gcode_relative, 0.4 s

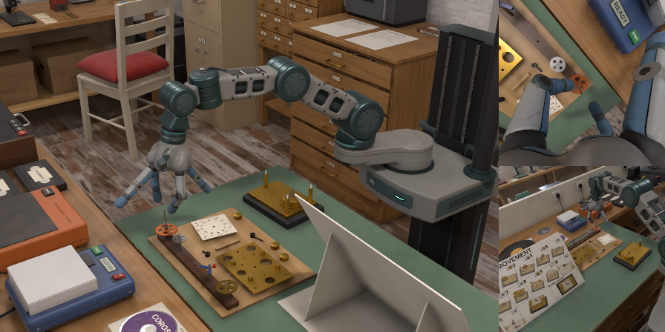R 780 -101 945, 21 1 -98, 10 -99 1, 43, tips 0 -31 158, 124 0 138, 0 31 157, -124 0 138. Base. Camera 1292 1094 1725, -47 -75 -47, -84 54 -1

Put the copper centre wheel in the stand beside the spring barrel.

G91 G1 X-0.1 Y0.1 Z-41.0 A0.0 B2.9 C0.0 S43.2
